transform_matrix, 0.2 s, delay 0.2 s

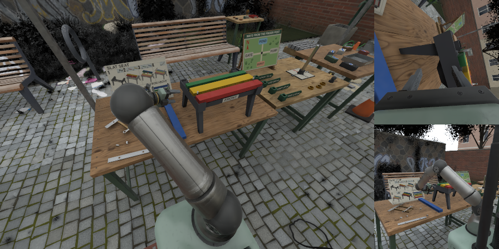R 648 -64 185, 24 -92 -32, -20 -37 91, 71. Camera 5 121 679, 62 -25 -75, -37 -93 0
matrix: 0.950 -0.200 0.240 0.648 0.154 -0.370 -0.916 -0.064 0.272 0.907 -0.320 0.185; gripper: 0.071

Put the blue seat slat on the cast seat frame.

matrix: 0.856 -0.230 0.463 0.676 0.165 -0.727 -0.666 -0.027 0.490 0.646 -0.585 0.167; gripper: 0.063
